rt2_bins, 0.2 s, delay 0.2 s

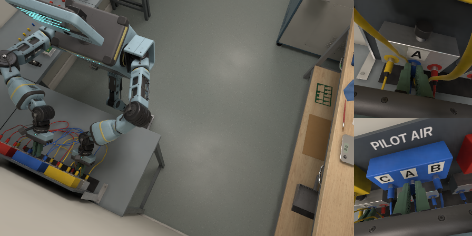R 678 -7 1095, 81 1 -59, 0 -100 -1, 11. L 683 173 958, 81 -2 -59, -2 -100 0, 11. Base. Camera 662 726 2174, -35 -15 -92, -39 92 0

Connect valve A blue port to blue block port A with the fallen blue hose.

0 137 128 127 128 124 128 254 130 128 128 127 126 128 254 127 128 128
